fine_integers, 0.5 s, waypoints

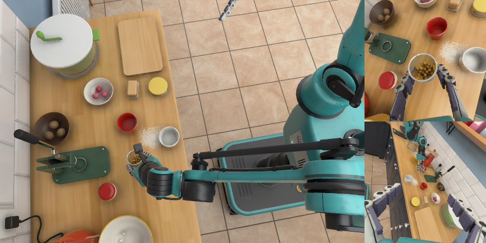R 409 -455 363, 61 67 -43, 79 -47 40, 116. L 702 -80 97, 33 -40 -86, -85 -52 -9, 49. Camera 568 79 1015, -5 -29 -96, -98 17 0
40933,-45455,36262,-19986,-15032,-15596,11600,70190,-7988,9740,24741,-14325,7493,4920

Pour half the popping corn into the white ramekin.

40912,-45439,36279,-19988,-15050,-15602,11600,67528,-9209,11060,23324,-20292,5001,4023
